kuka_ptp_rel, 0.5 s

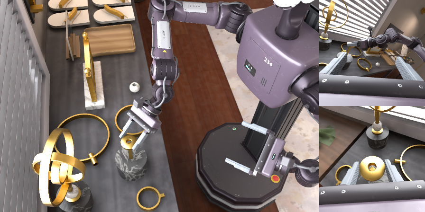R joints 102 29 -100 97 -50 -31 -45, 664 -30 204, 75 22 -62, 27 -96 -1, 56. L joints -18 50 52 133 -58 35 -81, 418 218 358, 50 -86 -8, -77 -48 42, 110. Torso joints 632. Camera 875 539 1223, -30 -51 -81, -87 49 1

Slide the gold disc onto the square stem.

R: PTP_REL {A1 -0.97, A2 -0.02, A3 -0.63, A4 -0.07, A5 1.33, A6 -0.79, A7 -0.64}
R: GRIP(45.9)
